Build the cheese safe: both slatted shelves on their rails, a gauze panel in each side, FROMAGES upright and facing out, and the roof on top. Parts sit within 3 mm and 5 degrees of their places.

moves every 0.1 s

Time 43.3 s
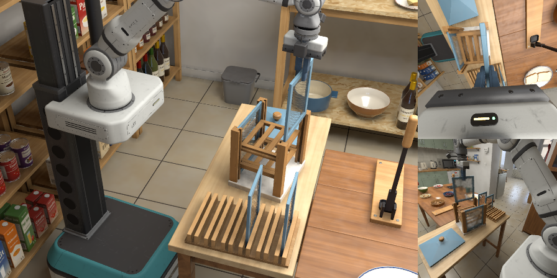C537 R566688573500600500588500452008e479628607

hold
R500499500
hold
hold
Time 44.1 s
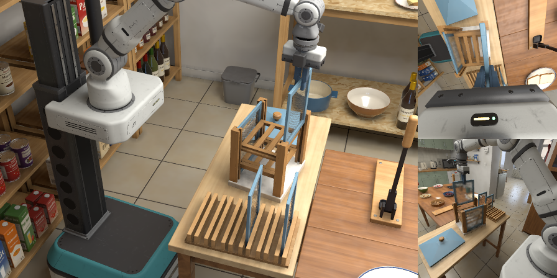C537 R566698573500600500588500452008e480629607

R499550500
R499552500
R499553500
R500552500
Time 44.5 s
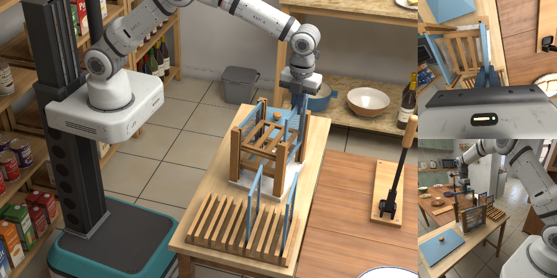C537 R566719573500600500588500452008e483632606

R500547500
R500541500
R500530500
R500519500
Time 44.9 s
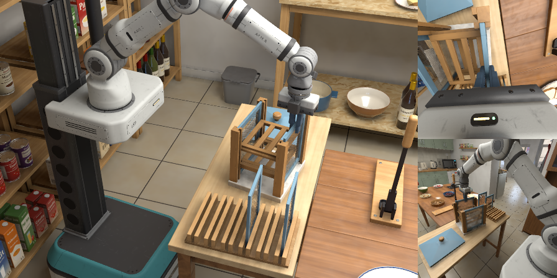C537 R566734573500600500588500452008e487636604

R500511500
R500508500
R500504500
R500501500
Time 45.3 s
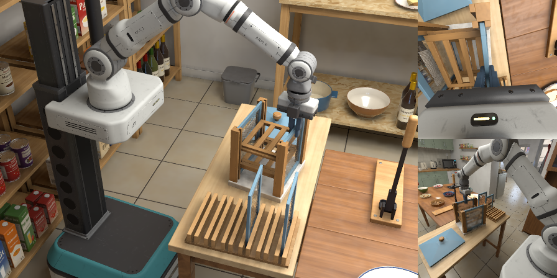C537 R566737573500600500588500452008e488638604

hold
hold
R500500500500500500520
hold
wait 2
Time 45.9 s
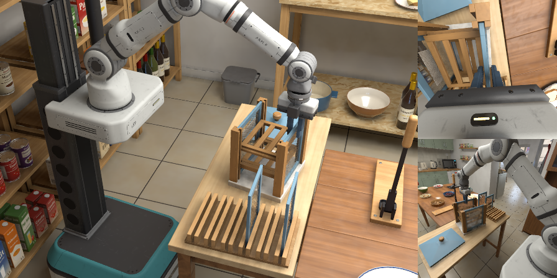C537 R566737573500600500588500452022e488638604

hold
hold
R500495500
R500486500
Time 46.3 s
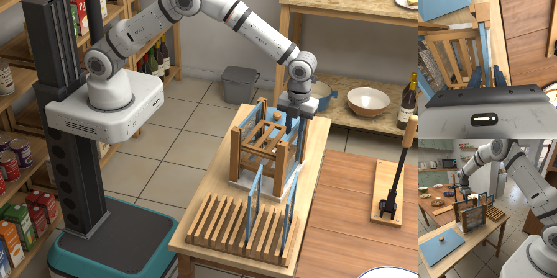C537 R566736573500600500588500452028e488638604

R500470499
R499454496
R497450488499499501500
R496458477497498501500
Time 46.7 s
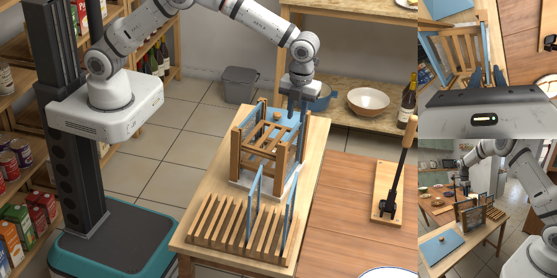C537 R565719570499600499588500453028e484633605

R494477462496497502500
R492495446495496503500
R490509435494495503500
R490517431493495503500
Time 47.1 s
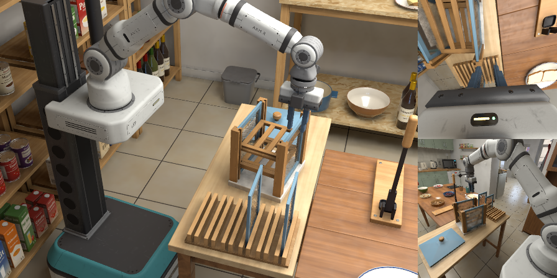C537 R562718548496600492591500458028e484637597

R489519430492495503500
R489519430492494503500
R490518431492494503500
R490518434492495503500
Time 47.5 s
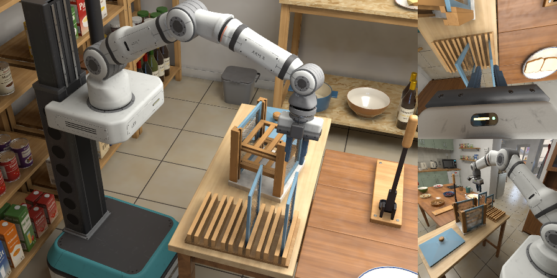C537 R558725521493598481594500465028e486648585

R492515445493496502500
R494511461495497501500
R497505478497498501500
R499502491
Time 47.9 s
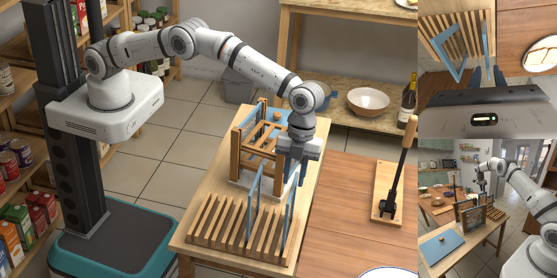C537 R556729506491597476595501469028e487658577

hold
R500499500
hold
hold
hold
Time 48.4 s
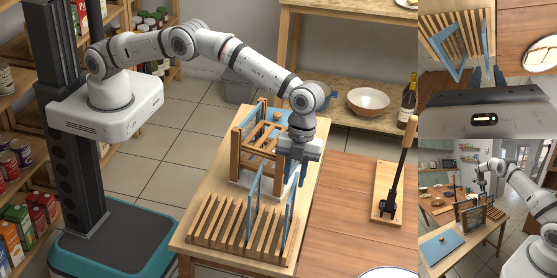C537 R556729506491597475595500469028e488659577

R500505500
R500511501500500499500
R500519501
R500522501
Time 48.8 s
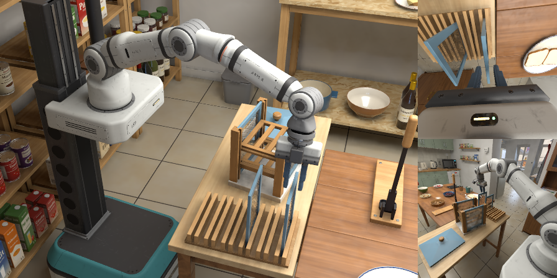C537 R556733506492597475595500469028e488659577

R499520500
R500515500
R499508500
hold
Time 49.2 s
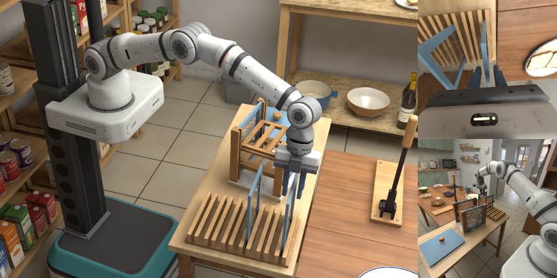C537 R556740506492597475595500469028e488661576

hold
R500499500
hold
R500500500500500500472
hold
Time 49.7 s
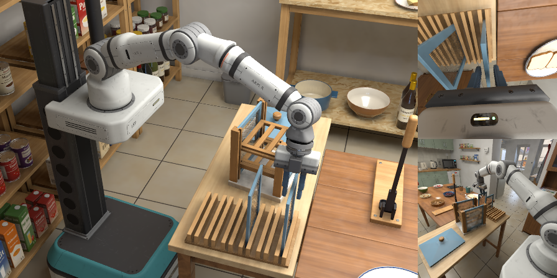C537 R556740506492597475595500469026e488661576

hold
hold
hold
hold
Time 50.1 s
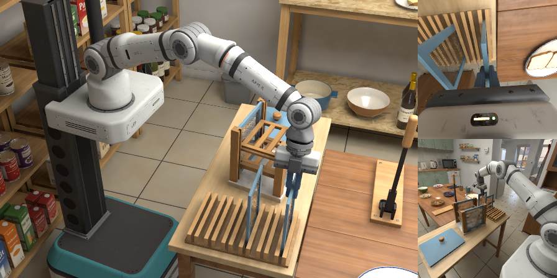C537 R556740506492597475595500469008e488661576

R500495500
R500488500
R500473500
R499457500
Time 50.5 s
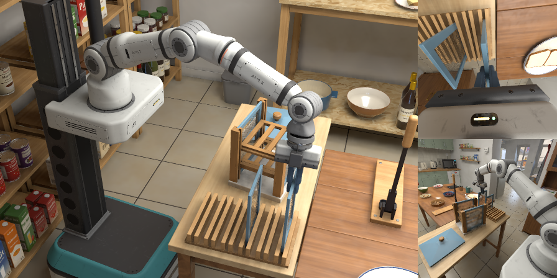C537 R556733506492597475595500469008e488660577

R499443500
R499436501500501500500
R498434504500504500500
R497434508500508500500
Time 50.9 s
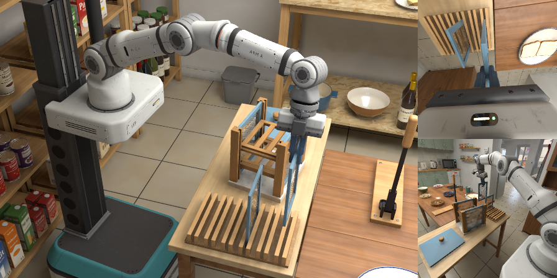C537 R555707507492597476594500466008e486655578

R494439515500514500500
R492447522500520500500
R490458528500525500500
R488470532500528501500
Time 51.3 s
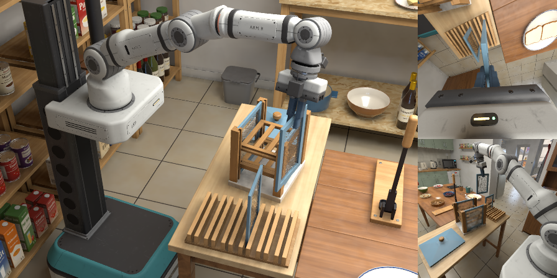C537 R552687516485597479580499440008e487654580

R487480533501530501500
R488486533501530500500
R488488533500530500500
R487489534500530500500
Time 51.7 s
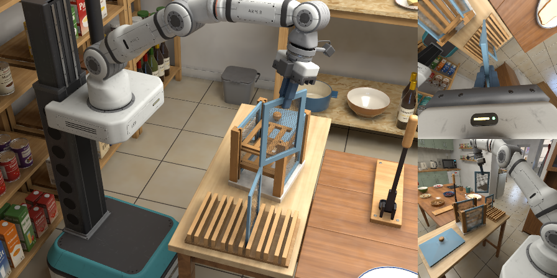C537 R547682529478597487549499413008e485645586

R488489534500530500500
R489489534501530500500
R489488533501530500500
R489488533501530500500
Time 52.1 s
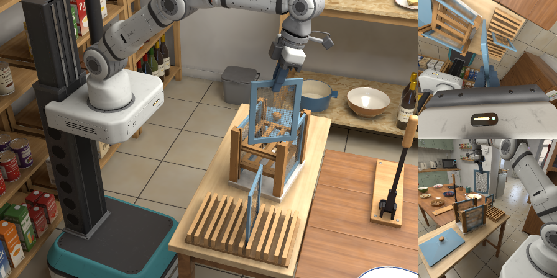C537 R543677543474597498509500400008e480636592

R489488534500530500500
R489489534500530500500
R490492532500529500500
R491497528500526500500
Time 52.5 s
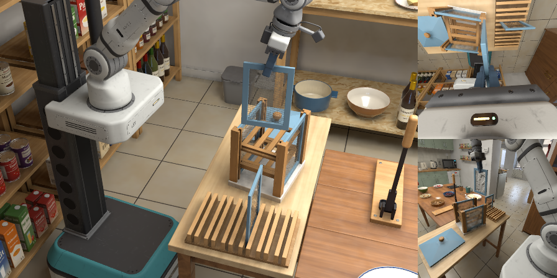C537 R539674556476597508469500405008e474628598

R494509522501520500500
R496522516501514500500
R497529509500508500500
R499526503500504500500
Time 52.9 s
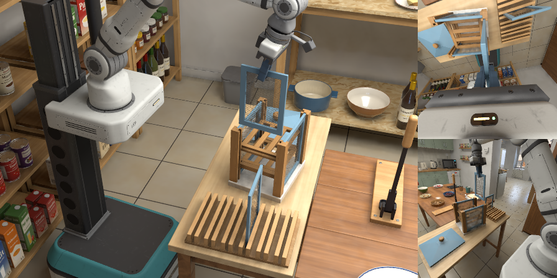C537 R537682562477597512453500412008e470623601

R500517501
R500508500
hold
hold
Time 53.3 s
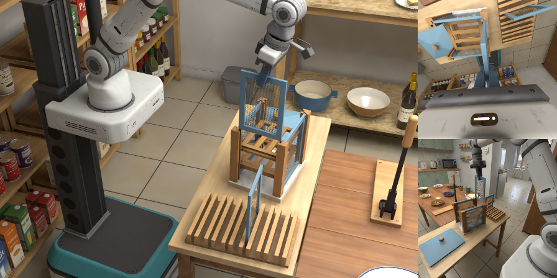C537 R537686562477597513452500412008e470623601

hold
hold
R500501500
R499503500
R499504500
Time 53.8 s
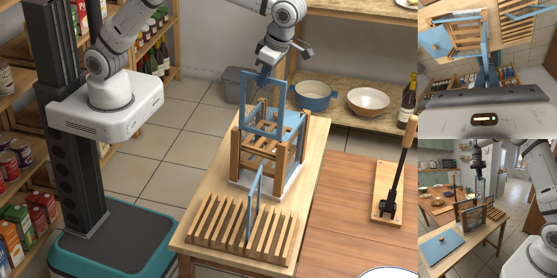C537 R537686562477597513452500412008e470623601

R500505500
R500505500
R500506500
hold
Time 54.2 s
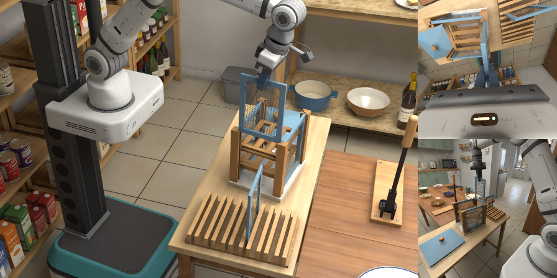C537 R537689562477597513452500412008e470623601

hold
hold
R500508500
R500518500
R500533500
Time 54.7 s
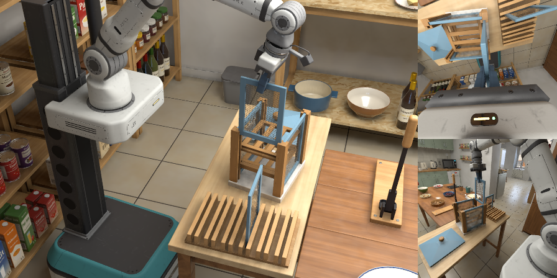C537 R537692562477597513452500412008e470624601

R500543501
R499550501
R499552501499500500500
R499552500
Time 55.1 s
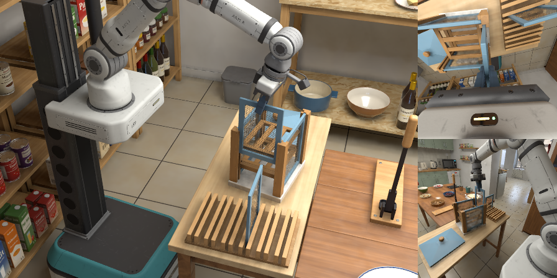C537 R537711562477597512452500412008e473626599

R500551500
R500547500
R500541500
R500529501
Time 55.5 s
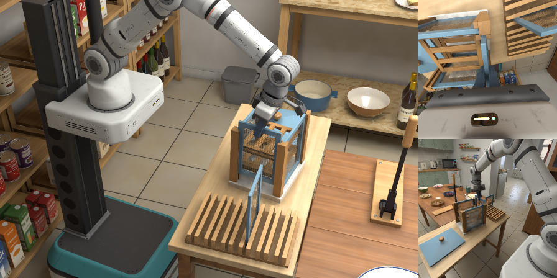C537 R537730562477597512452500412008e478631596

R500519500
R499511500
R499508500
R500504500
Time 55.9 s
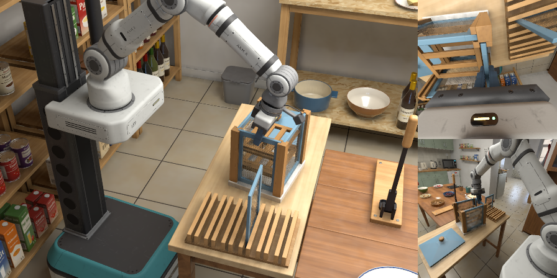C537 R537736562477597512452500412008e480633595

R500502500
hold
hold
R500500500500500500520
hold
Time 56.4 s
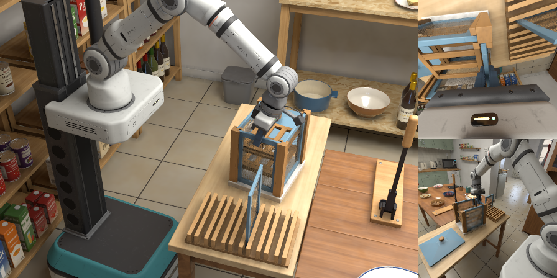C537 R537737562477597512452500412008e480634595

hold
hold
hold
hold
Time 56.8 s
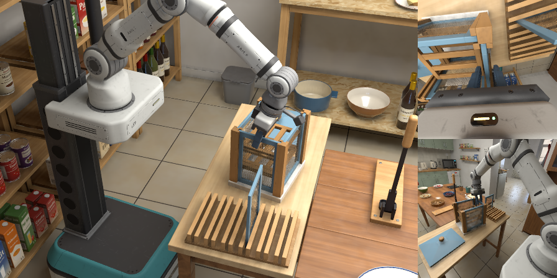C537 R537737562477597512452500412028e480634595

R500495500
R500488500
R500476500
R500463499500501500500
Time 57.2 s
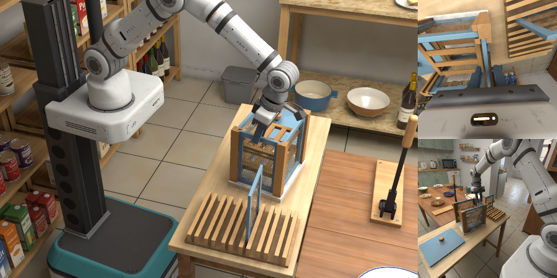C537 R537731562477597512452500412028e479632596

R499458495499505500500
R498465490498509499500
R498478482497516499500
R498489474496522498500
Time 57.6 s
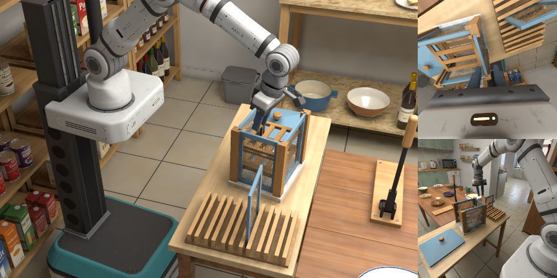C537 R536718557480597512439498421028e474628597

R497497469496527498500
R496499467495528498500
R496499466494529498500
R497499465494529498500
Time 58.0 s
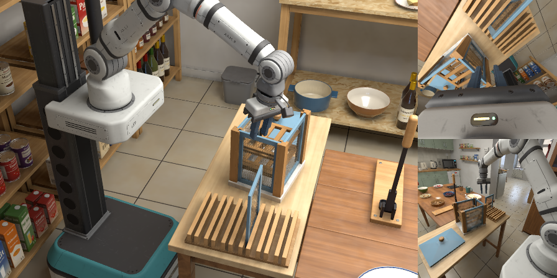C537 R535718544488599511413495451028e472630591

R497499465495529497500
R497499465495529497500
R497499466494529497500
R496499466494529498500
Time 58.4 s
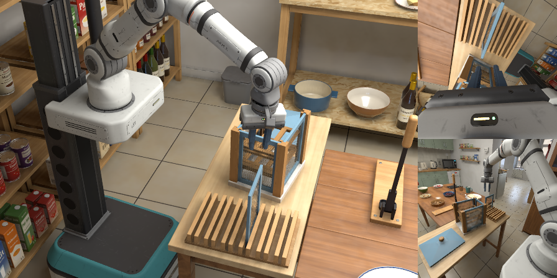C537 R534717530496600508401496490028e470632585

R496501467494528498500
R496503467495526498500
R497511473496522498500
R498522480497517499500
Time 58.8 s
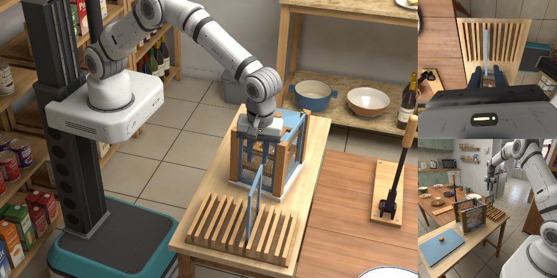C537 R532720518500600502403499525028e469635580

R499529488498510499500
R499526494498505500500
R499517498
R500507500
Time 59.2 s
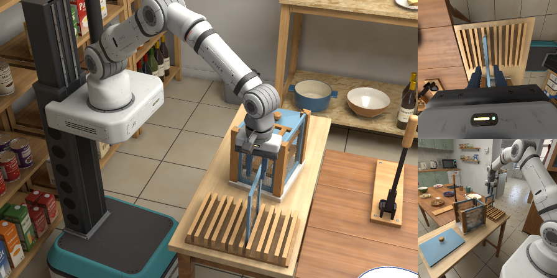C537 R532729515500600500405500531028e470638577

hold
hold
R500510501
R500520501500500499500
R500526501
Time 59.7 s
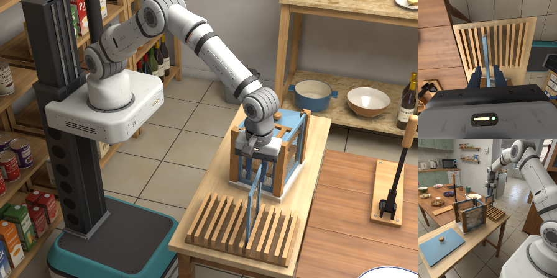C537 R532733516500600500405500531028e471639576

R499522500
R499514500
hold
hold
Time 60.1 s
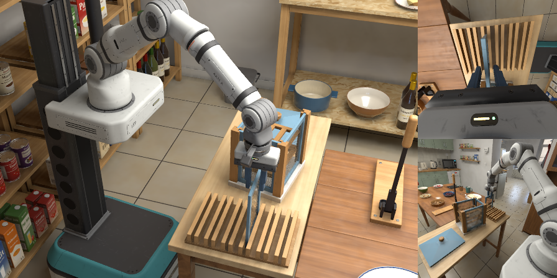C537 R532740515501600500405501531028e472641575

hold
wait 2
R500499500501500500472
hold
R500500500500500500500
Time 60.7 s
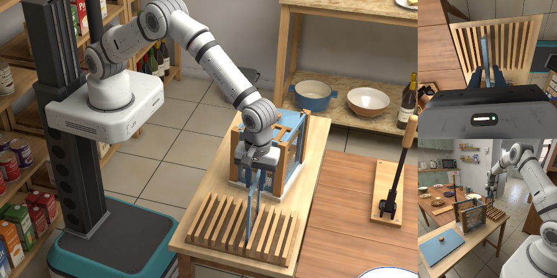C537 R532739515501600501405500531022e472642575

hold
hold
hold
hold
hold
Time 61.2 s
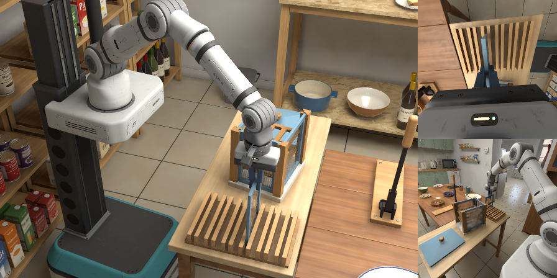C537 R532740515501600501405500531008e472642575

R500495500
R500487500
R500471500
R500453501
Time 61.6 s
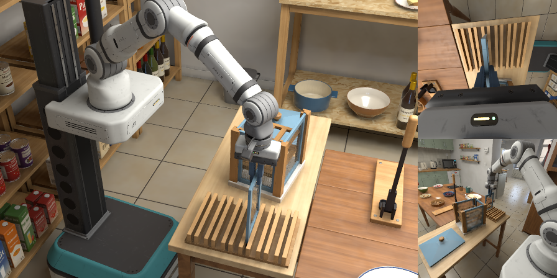C537 R532732515501600501405500531008e471640576

R500438501
R501432503499499500500
R502432508500496500500
R505433515500493500500
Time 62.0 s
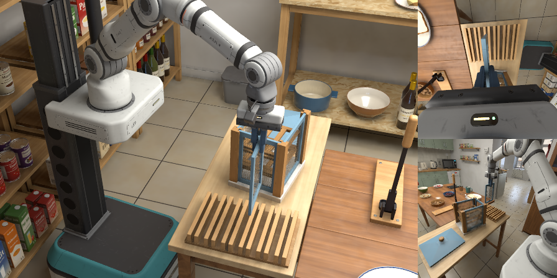C537 R533706517501600500404501528008e467632581

R508438526500488500500
R512446538500483500500
R516457550500478500500
R518468558500475500500
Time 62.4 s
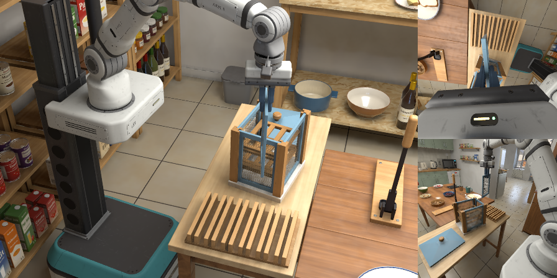C537 R538685534501600500400501503008e465625591

R519476562500472501500
R520480564500471501500
R521482564500471500500
R521482564501471500500
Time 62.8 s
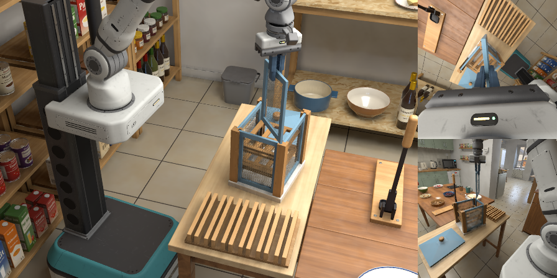C537 R547677559500600500407500464008e465619603

R520482564501471500500
R520482564501471500500
R520483563500472500500
R520483562500472500500
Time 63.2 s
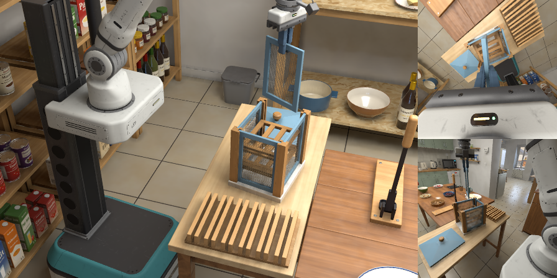C537 R555670585500600500428500430008e466617614

R518492555500475500500
R514505545501480500500
R510521532501486500500
R506534520500490500500
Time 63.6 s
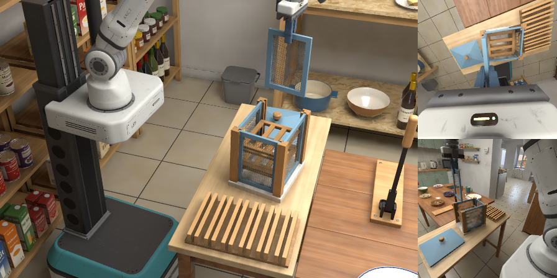C537 R560674602500600500449500414008e469617621

R503538511
R502532505500498500500
R500520501
hold
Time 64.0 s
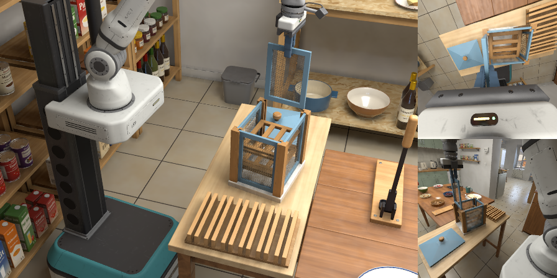C537 R561686604500600500452500412008e470618622

hold
R500499500
R500500500
hold
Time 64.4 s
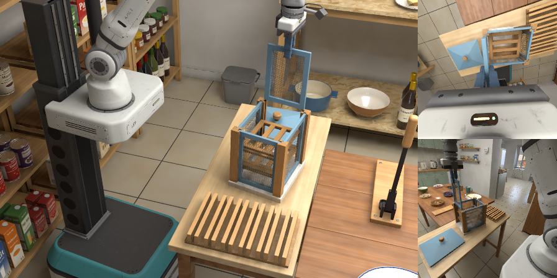C537 R561686603500600500452500412008e470618622

R500501500
R500502501
R500504501
R499505501
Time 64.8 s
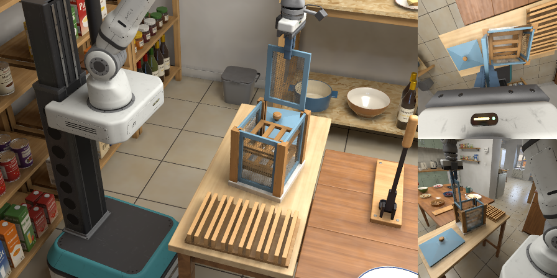C537 R561687604500600500452500412008e470618622

R499506500
R500506500
hold
R500501500
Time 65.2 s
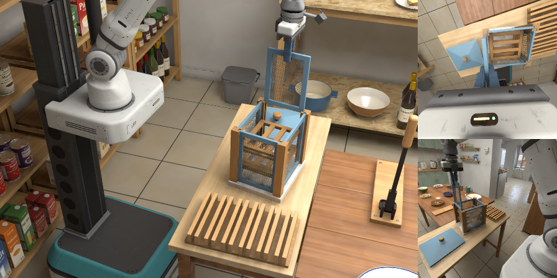C537 R561689604500600500452500412008e470618622

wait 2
R500507500
R500518500
R500533500
R499544499
